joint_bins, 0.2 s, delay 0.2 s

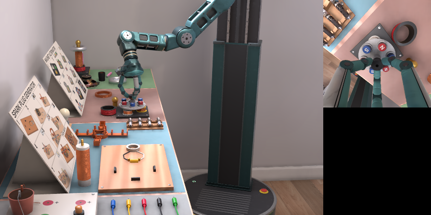R joints 57 40 58 40 -101 89, 411 -379 884, 0 0 -100, -76 -65 0, 23, tips 0 -21 151, 18 10 151, -16 9 152. Torso joints 720. Base. Camera 2237 277 1470, -91 -26 -31, -28 96 1

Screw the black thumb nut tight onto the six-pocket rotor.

120 112 158 90 164 212 14 128 130 126 125 126 126 131 126 126 128 128 128 128
